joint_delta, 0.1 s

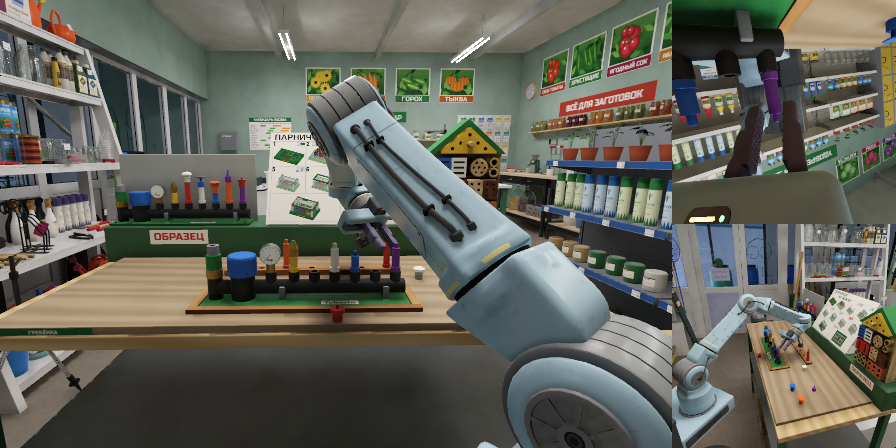R joints 7 50 -41 77 -54 143 87, 439 -256 120, -79 21 -58, -24 -97 -2, 20. Torso joints 449. Base. Camera 42 324 288, 67 -72 -18, -73 -69 0

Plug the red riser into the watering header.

R520471498469636378539503 B500500500
